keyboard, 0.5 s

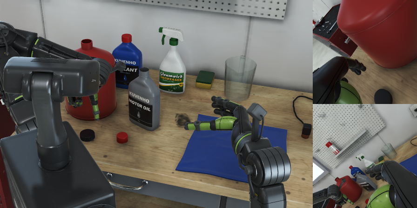R 114 553 815, -80 18 57, 57 -2 82, 96, tips 15 -12 123, 21 106 124, 4 106 125, -13 107 122, -28 104 102. L -219 825 1225, 1 100 1, 70 0 -72, 92, tips 15 7 124, 23 -101 125, 6 -100 125, -10 -40 66, -21 -39 60. Camera 1835, 1 55 84, 100 -2 0

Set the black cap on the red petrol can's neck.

R> a1 s1 L> f11 s1
